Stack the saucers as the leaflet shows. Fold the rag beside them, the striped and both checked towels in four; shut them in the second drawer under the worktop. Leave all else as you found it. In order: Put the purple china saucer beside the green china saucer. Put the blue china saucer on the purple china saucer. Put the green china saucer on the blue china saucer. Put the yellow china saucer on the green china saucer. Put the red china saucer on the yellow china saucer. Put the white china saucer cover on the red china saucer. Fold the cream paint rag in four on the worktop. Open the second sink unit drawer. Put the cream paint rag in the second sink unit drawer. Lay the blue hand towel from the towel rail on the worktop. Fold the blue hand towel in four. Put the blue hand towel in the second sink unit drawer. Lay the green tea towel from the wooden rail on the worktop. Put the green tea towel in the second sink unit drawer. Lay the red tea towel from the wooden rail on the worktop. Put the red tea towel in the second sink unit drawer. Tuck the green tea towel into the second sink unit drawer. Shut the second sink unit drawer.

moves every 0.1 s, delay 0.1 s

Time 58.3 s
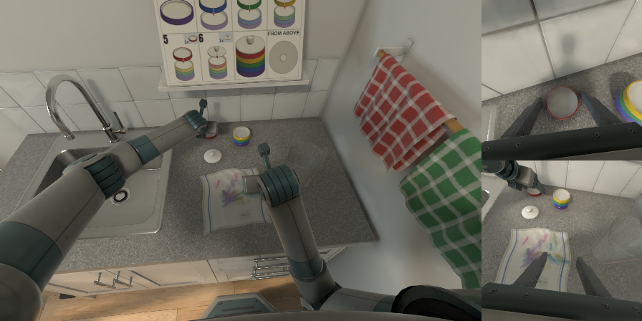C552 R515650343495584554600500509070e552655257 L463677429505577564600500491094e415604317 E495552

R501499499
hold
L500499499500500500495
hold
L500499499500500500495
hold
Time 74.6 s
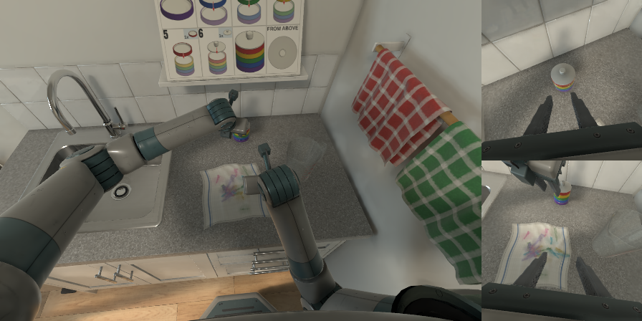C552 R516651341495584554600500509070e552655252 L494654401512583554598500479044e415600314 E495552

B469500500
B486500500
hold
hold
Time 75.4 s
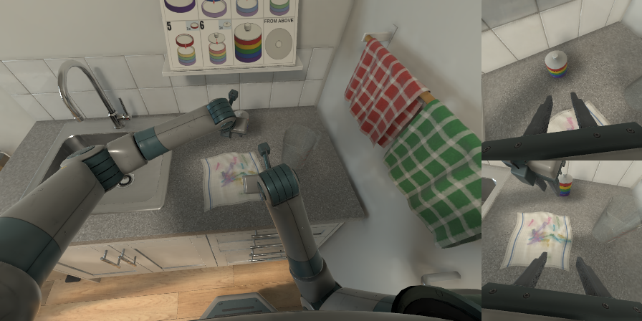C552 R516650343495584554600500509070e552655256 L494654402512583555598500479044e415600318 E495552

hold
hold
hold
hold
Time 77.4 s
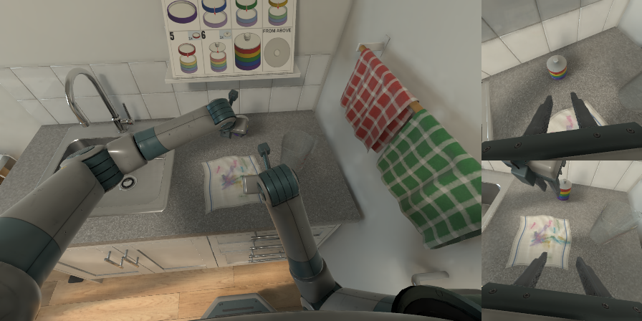C552 R514651343495584553600500509070e550655257 L492654402511584553598500480044e414601319 E495552

R454525493490500499500 L467519482485489501500
R448528491489500499500e469494510 L463521480483488501500
R446529490488500499495e476493517 L462522479483487501500
R446530491487500499500e485491528 L463523479483487501500
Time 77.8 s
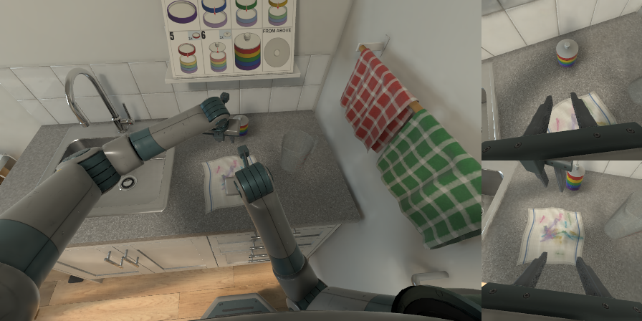C552 R499660341496590543600500509070e540653260 L482661397504592540600499492044e412602317 E495552

R451529492487500499500e493489537 L467523480483488501500
R465521495e508490541 L476517486487492501500
R482511497495499500500e522491541
Re531491540
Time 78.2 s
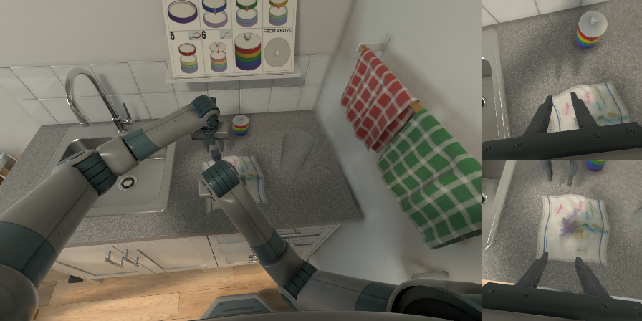C552 R484669339498595532600499508065e541650271 L472668391500597524600499505044e411602316 E495552

R501500498e534489540 L501499498500499501500
R502499498499500501500e534487541
R502499498e532484541
R502499499e531482541
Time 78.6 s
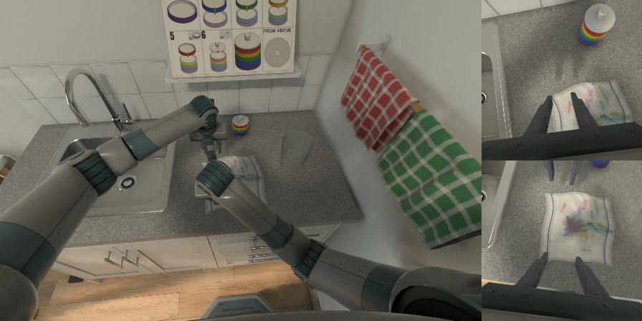C552 R483669339498595532600499509065e551646284 L471668391499597523600500506044e410602317 E495552

Re529479541
Re527477541
Re525474541
Re523472540
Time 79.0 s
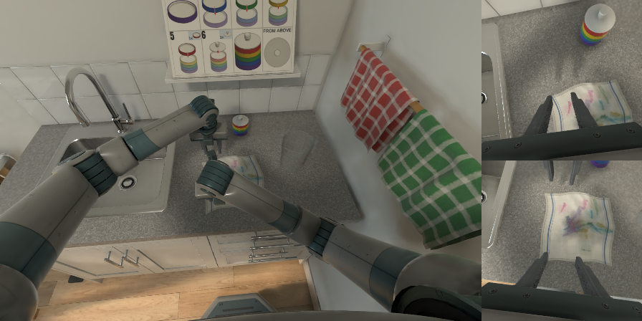C552 R483669339498595531600499509065e560639297 L471668391499597523600500506044e411602316 E495552

Re521469540
Re519467539
Re516465539
Re514463538
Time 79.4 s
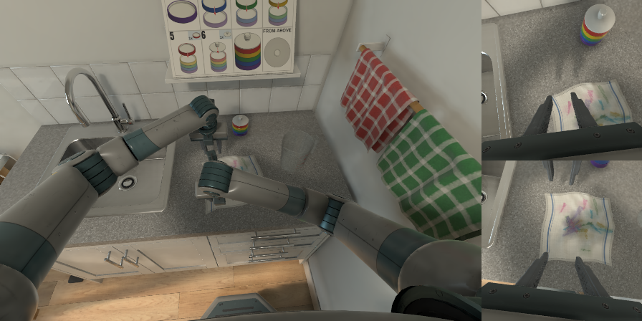C552 R483669339498595532600500509065e566629310 L471668391499597523600500506044e411602316 E495552

Re512461537
Re509459536
Re507457535
R494505498496500500495e498459532 L496505496497499500500
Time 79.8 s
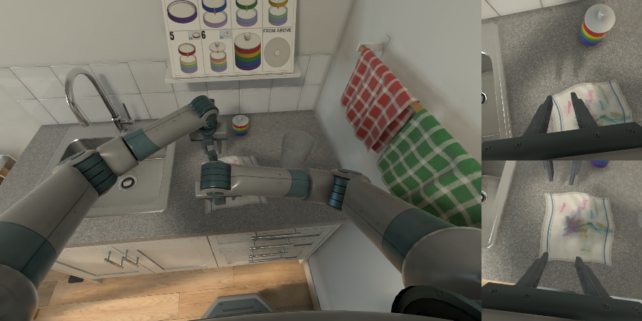C552 R483669338498595532600500509065e569616322 L471668391499597523600500506044e410602316 E495552

R480516498490499499500e482472522 L487517492491496499500
R469527497485498499495e470489510 L481528488487493498500
R466532497484498499500e467501500 L479534488486492498500
R472531497487498499495 L483533490489493499500
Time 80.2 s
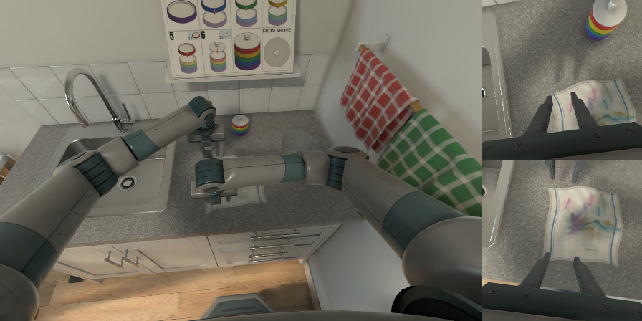C552 R477675338498598521599499510057e561610327 L467674389499599513599500511044e411604316 E495552

R481527497 L490528493
R490520498497499501495 L495521495
R496511498 L498512497499500500500
R499504498500500501497
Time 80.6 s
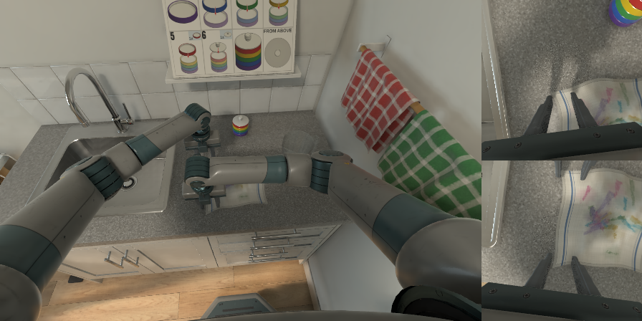C552 R471684338499599512599500512047e556613325 L464684386499600506599500515044e414606314 E495552

R500501499
hold
hold
hold
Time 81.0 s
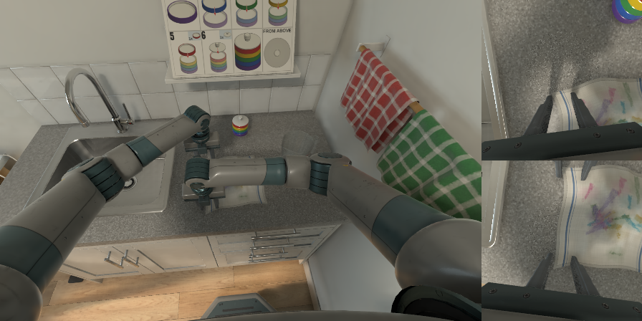C552 R470685338498599512599500512044e556613325 L463685387499600505599500515044e414606315 E495552

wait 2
R501500499 L501500499
R500502499 L501501499
R500503500 L501503499
R500503499 L500503499
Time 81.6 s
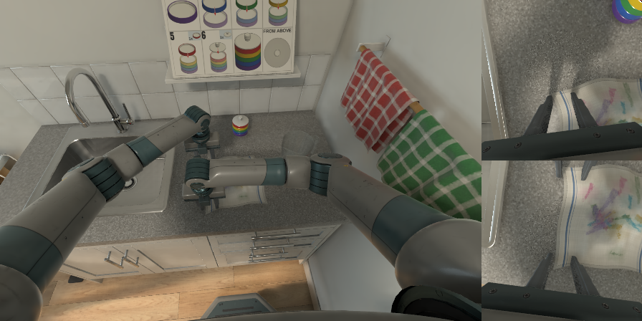C552 R470686338498599512599500511044e556613324 L464686387499600505599500515044e414607315 E495552

R501503499 L500503499
R501503499 L500502499
L500503499
R501502499500500500495 L500503499500500500493
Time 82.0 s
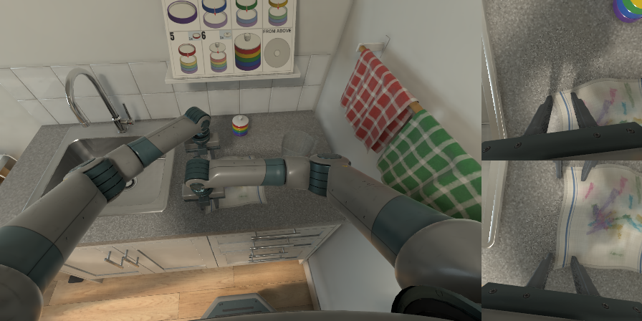C552 R470686338499599512599500511044e556613325 L463686387500600505599500515044e414607315 E495552

L500502499
hold
hold
R500503500
R500502500
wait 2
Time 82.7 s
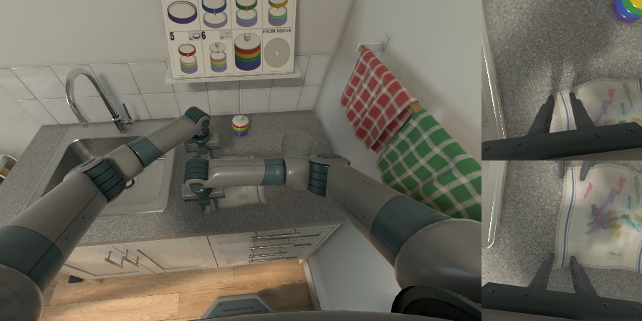C552 R470686338499599512599499511039e555613325 L463686387500600505599499515037e414607315 E495552

R500502499500500501494 L500502499500500501495
hold
R501502499
hold
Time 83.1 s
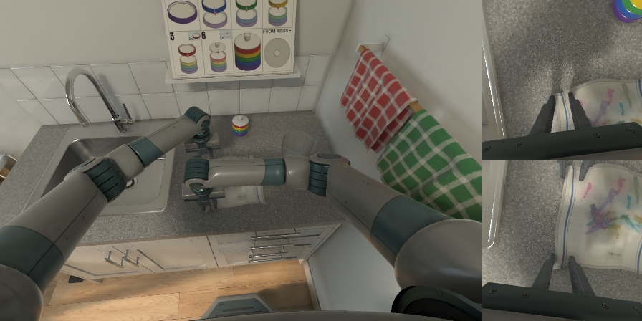C552 R470686338499599512599500511033e555613325 L464686387500600505599499515032e415607315 E495552

R501502499500500500494 L499502498500500501494
hold
hold
hold
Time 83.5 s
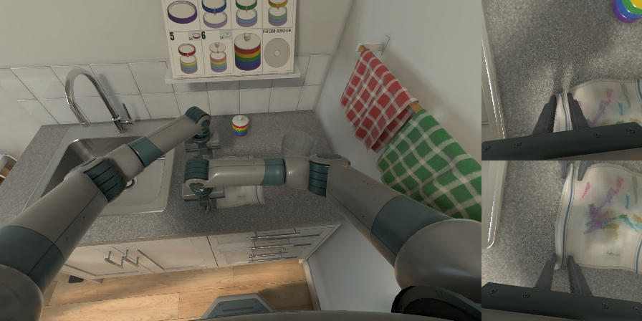C552 R470686338499599512599499512027e555613325 L464686387500600505599500515026e415607315 E495552

R500502499500500501494 L499501499500500500495
hold
L499502499
R500503499
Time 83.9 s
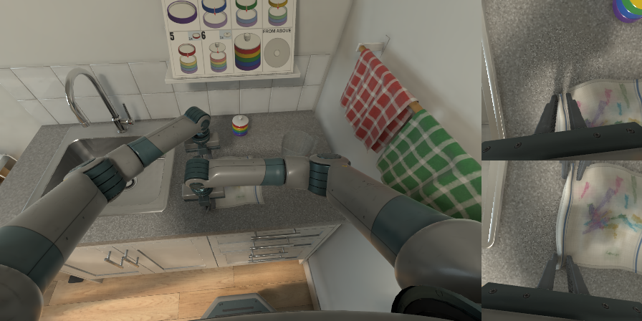C552 R470686338499599512599500512022e555613325 L464686387500600505599499515022e414607315 E495552

R500503499500500500494 L499502499501500501494
R500502499
hold
hold
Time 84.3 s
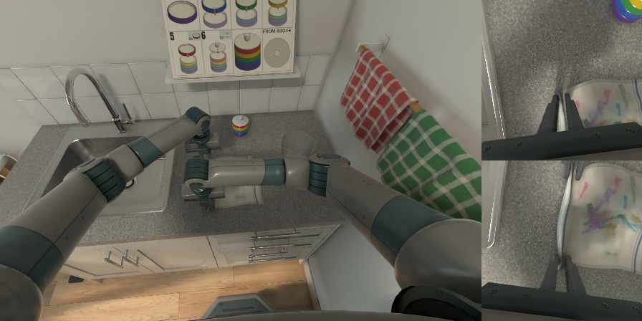C552 R470686338499599512599499512016e555613325 L464686387500600506599500515016e414607315 E495552

R501502499500500501494 L499502498500500501494
hold
R501503499
hold
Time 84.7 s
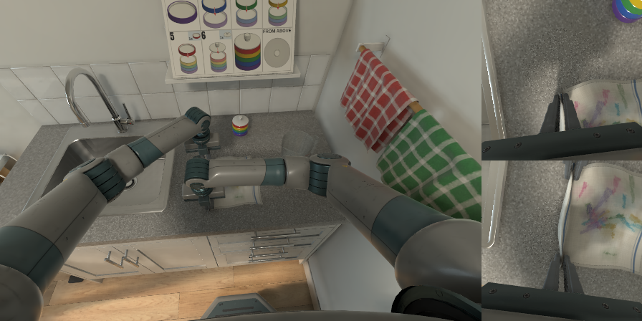C552 R470686338499599512599500512010e556613325 L464686387499600506599500515010e414607315 E495552

R501502499500500500497 L499502499500500500497
hold
R500502499500500500503
R500503499
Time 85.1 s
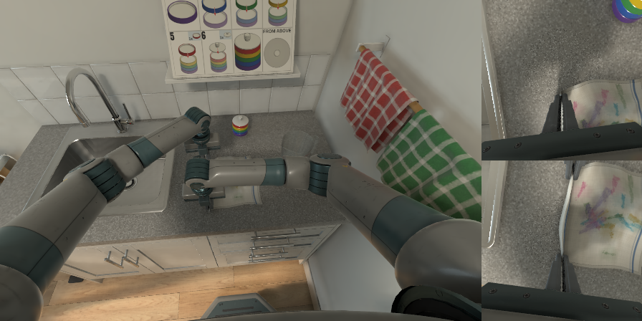C552 R470686338499599512599500512005e556613325 L464686387500600506599500515005e414607315 E495552

R501503499500500500495
hold
R501502499
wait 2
R501503499 L500501499
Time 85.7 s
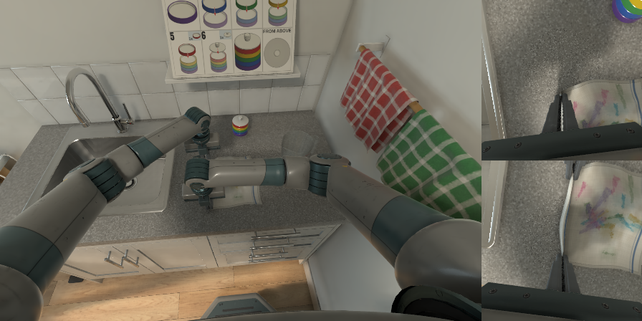C552 R470686338499599512599500512003e555613325 L464686387499600506599500515005e414607315 E495552

hold
hold
L499502499
hold
R501502499
hold
hold
R501503499
hold
L500501499
hold
L500502499
R501502499
hold
hold
R501503499 L499501499
hold
hold
L500502499
R501502499
hold
hold
R501503500
hold
L499501499
R501502499
L499502499
hold
R501503499
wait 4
R501502499
hold
hold
R501503499 L500501499
hold
hold
L499502499
R501502499
hold
hold
R501503499
hold
L500501499
hold
hold
Re500507495
Re500519486
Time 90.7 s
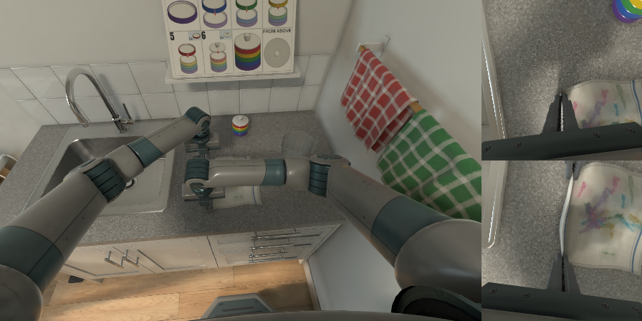C552 R470686338499599512599500512003e555614324 L464686387499600506599500515005e414607315 E495552

Re499530476
R501503499501500500500e496536470
Re494536466
Re491535464
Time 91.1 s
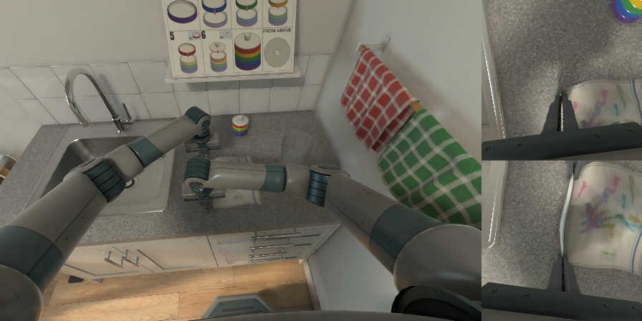C552 R470685338498599512599500512003e555623316 L464686387499600506599500515005e414607315 E495552

Re489533463
Re486531463
R501503499e485528464
Re488520473
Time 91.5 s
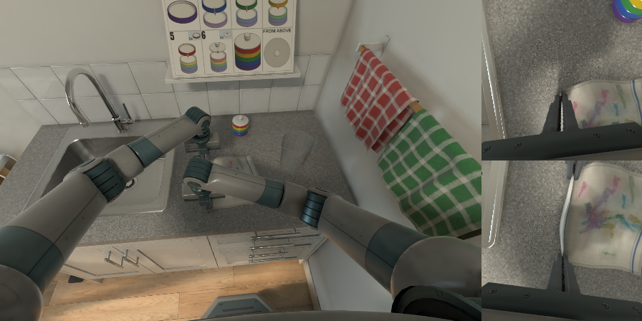C552 R470686338498599512599500512003e551634305 L464686387499600506599500515005e414607315 E495552

hold
hold
hold
hold
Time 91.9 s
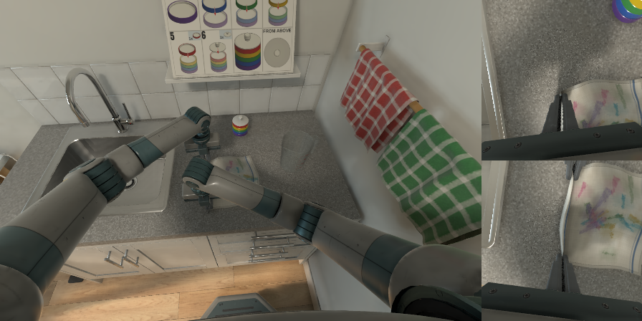C552 R470686338499599512599500512003e549636301 L464686387499600506599500515005e414607315 E495552

R504496500503499501500 L502495499
R507490500506499501500 L505488500501499501500
R512481501509498501500 L510480501502499501495
R516475502511498501500 L515473502503499501500
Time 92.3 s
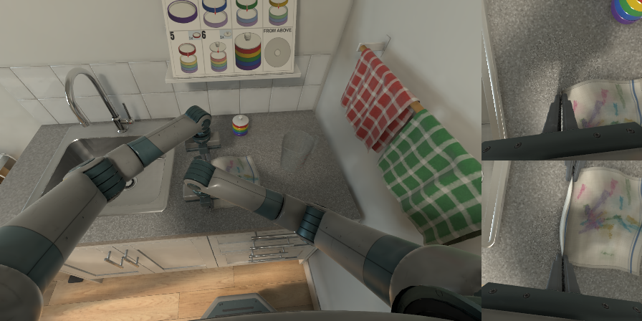C552 R472683338498598518599500513003e552637300 L465683387499600506599500516003e415606315 E495552

R522474502512499501500 L520473502504500501500
R526476503512499502500 L524475503504500501500
R529479504511500502500 L528478504505500501500
R529482505510500501500 L529480505505500501500
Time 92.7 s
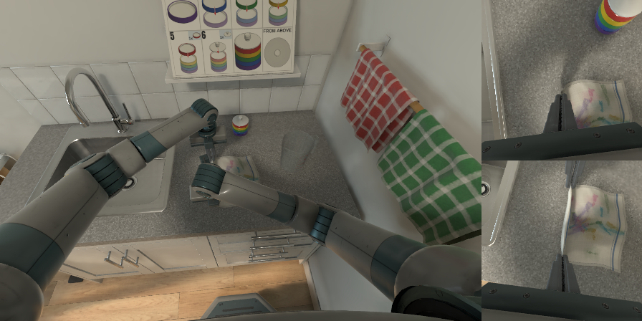C552 R479675340495595531599500514003e561637300 L472675388498599511599500516002e417604317 E495552

R525486504508500501500 L525484505
R519489502506500500500 L518488503503500500500
R511494500504500500500 L511493501
hold
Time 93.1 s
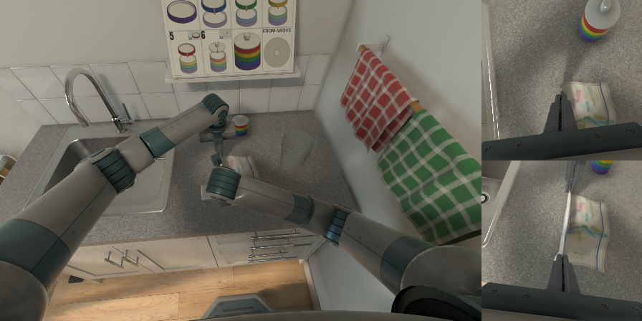C552 R486671341494592538599500514003e568637299 L478671390497599514599501516002e421603319 E495552

R501499499
hold
hold
hold
Re495507491
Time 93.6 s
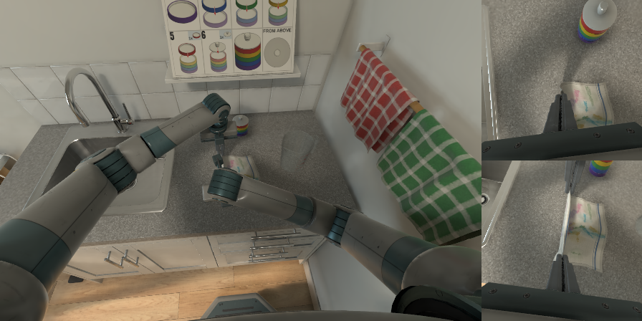C552 R486671341495592539599500514003e569637299 L479671390497599515599500516002e421603319 E495552

Re489515479
Re483521469
Re479522464
Re476521463
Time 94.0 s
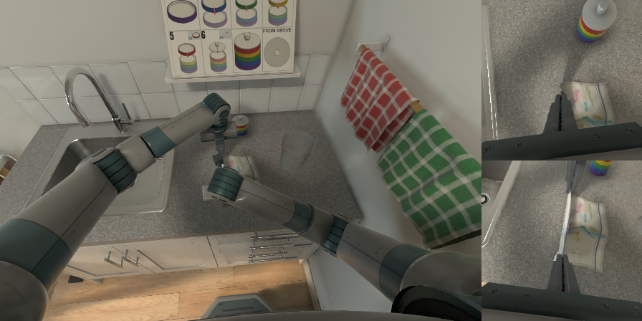C552 R486671341494592538599500514003e564643291 L479671390497599515599500516002e421603319 E495552

Re475519463
hold
Re488507485
hold
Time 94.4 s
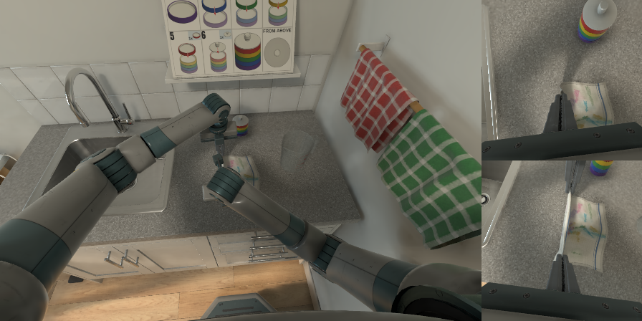C552 R487671341494592539599500514003e558648282 L479671390497599515599500516002e421603319 E495552

hold
hold
hold
R507500499 L506500501501500500500
R514502500 L514502502502500500500
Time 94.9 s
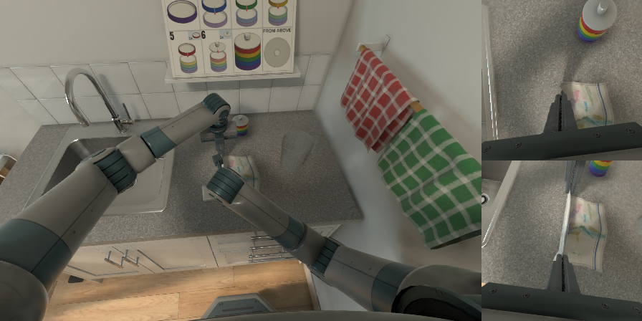C552 R487671341495592539599500514003e558648281 L479671390497599515599500516002e422603319 E495552

R523505502499500500500 L523505504503501501500
R529506503 L530507505504501501500
R533508504498500500500 L532509506504500501500e530499504
R533510504498500500500 L533511506505500501500
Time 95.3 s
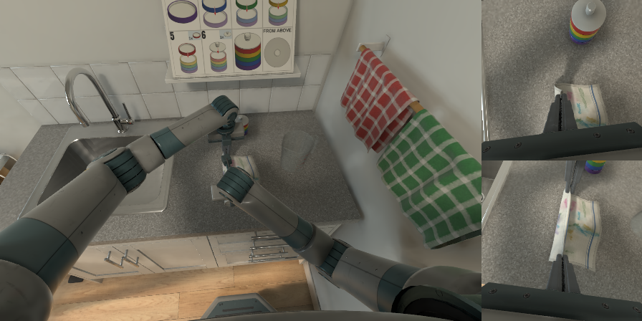C552 R495673343495592538599500514003e565648279 L488673392497598518599501515002e429604320 E495552

R532514503497500500500 L531514506
R529516503496500500500 L528517506
R526517502496500499500 L524518505
R523517502496500499500 L522517505
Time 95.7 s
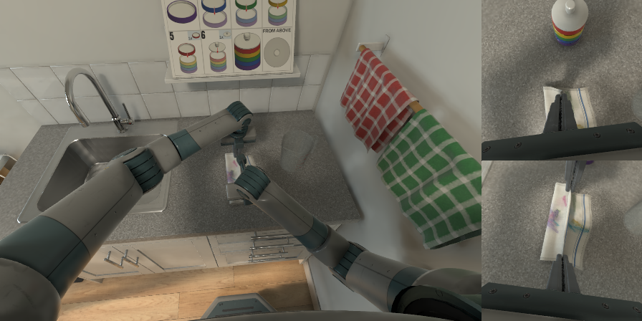C552 R505678344495594534599501514003e573648277 L497679394496598520599501515002e440604320 E495552

R518515501496500499500 L517514504
R514511501 L513510503
R508506499 L507506502
hold
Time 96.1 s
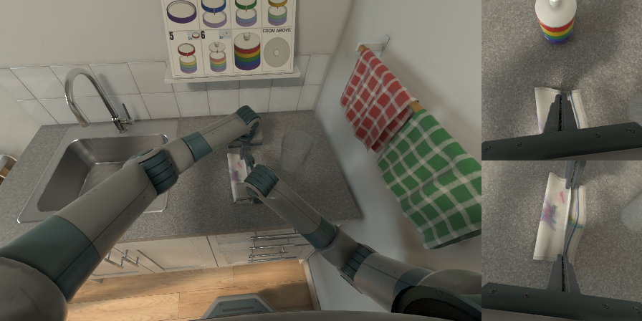C552 R510683345495595531599500514003e577648276 L503683395496598520599501515002e447604320 E495552

R500501498
hold
hold
hold
R500497497499500500521 L499496499500500500522
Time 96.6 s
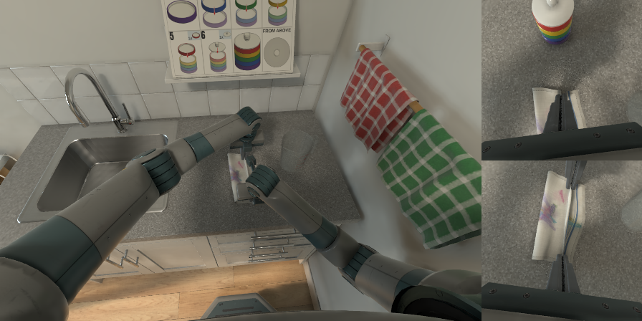C552 R511683345495595531599500514003e578648276 L503684395496598521599501515002e448604320 E495552

R500493497499500500536 L499492499500500500537
R500488498501500500500 L499487499
R499484498503500500514 L499484498501500500510
R500481497504500500500 L498480499
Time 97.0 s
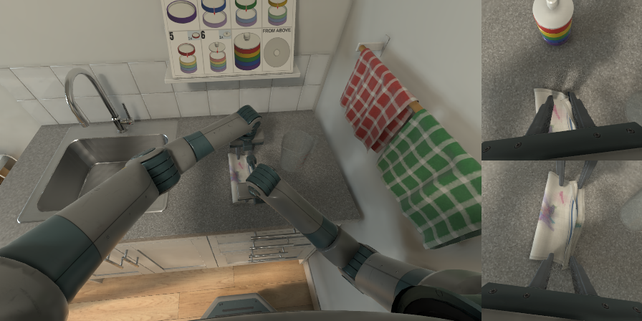C552 R511681345495595531599500514049e578648277 L503681395496598520599501515050e447603320 E495552

R500478495505500500500 L497477499
R501477493506501500500 L494475500500501500500
R502477491506502500500e504499500 L492475501501503500500
R503478489506503501500 L490476503501504500500
